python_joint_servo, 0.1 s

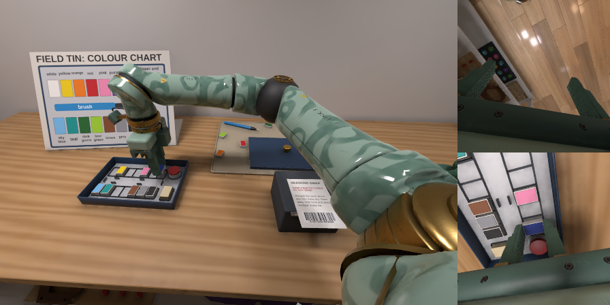R joints 112 36 -88 85 -126 116 -29, 614 -204 35, 0 0 -100, 64 -77 0, 29. L joints 149 82 -102 144 163 -128 110, 338 308 105, -2 0 -100, 0 100 0, 110. Torso joints 146. Base. Head -46 37. Camera 221 -63 369, 55 -57 -61, -72 -69 0
right.servo_j([1.963, 0.629, -1.532, 1.489, -2.208, 2.028, -0.507])
right.gripper.move(0.029)
left.servo_j([2.600, 1.432, -1.784, 2.506, 2.838, -2.233, 1.914])
left.gripper.move(0.110)
torso.move(0.146)
base.move(0.000, 0.000, 0.000)
head.move(-0.807, 0.654)

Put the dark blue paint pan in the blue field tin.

right.servo_j([1.946, 0.632, -1.531, 1.494, -2.212, 2.010, -0.495])
right.gripper.move(0.000)
